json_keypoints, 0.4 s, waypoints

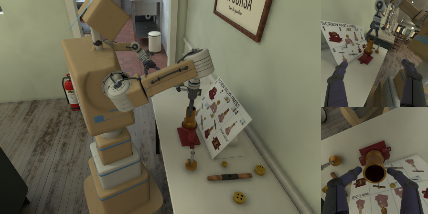R 413 -183 203, 0 0 -100, 66 75 0, 60, tips 0 -39 146, 0 38 147. L 386 180 256, -2 -98 -18, -94 -4 33, 126, tips 0 75 146, 0 -74 147. Base. Camera -142 -889 886, 37 71 -60, 89 -46 0
{"right": {"points": [413.5, -183.4, 322.6, 386.8, -213.5, 202.6, 439.8, -153.4, 202.5], "thumb": [0.0, -38.6, 145.7], "index": [0.0, 38.1, 146.5]}, "left": {"points": [387.9, 298.4, 277.5, 317.1, 177.1, 280.3, 454.9, 183.5, 232.2], "thumb": [0.0, 74.6, 146.0], "index": [0.0, -74.1, 146.5]}, "base": [0.0, 0.0, 0.000]}

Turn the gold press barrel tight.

{"right": {"points": [413.6, -182.4, 323.1, 416.7, -223.0, 203.1, 410.1, -142.3, 203.0], "thumb": [0.0, -39.5, 145.8], "index": [0.0, 38.6, 146.5]}, "left": {"points": [388.0, 298.3, 277.5, 317.1, 177.0, 280.1, 455.0, 183.4, 232.1]}}
